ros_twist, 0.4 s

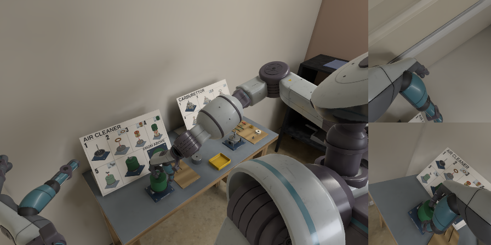R 516 308 131, 0 0 -100, 73 69 0, 30, tips 22 22 153, 22 89 154, 9 55 93. L 273 626 562, 95 -31 6, -30 -95 -11, 119, tips 21 13 152, 30 -130 154, 6 -130 154. Base. Camera -160 453 914, 76 -29 -58, -36 -93 -1

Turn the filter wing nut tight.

right_twist: {linear: {x: 0.063, y: -0.030, z: 0.001}, angular: {x: 0.00, y: 0.00, z: 0.00}}
right_gripper: {position: 0.033}
right_thumb: {thumb_x: 0.000, thumb_y: 0.000, thumb_z: 0.000}
right_index: {index_x: 0.000, index_y: 0.010, index_z: 0.002}
right_middle: {middle_x: 0.000, middle_y: 0.000, middle_z: 0.000}
left_twist: {linear: {x: 0.000, y: 0.000, z: 0.000}, angular: {x: 0.00, y: 0.00, z: 0.00}}
left_gripper: {position: 0.119}
left_thumb: {thumb_x: 0.000, thumb_y: 0.000, thumb_z: 0.000}
left_index: {index_x: 0.000, index_y: 0.000, index_z: 0.000}
left_middle: {middle_x: 0.000, middle_y: 0.000, middle_z: 0.000}
cmd_vel: {linear: {x: 0.000, y: 0.000}, angular: {z: 0.000}}
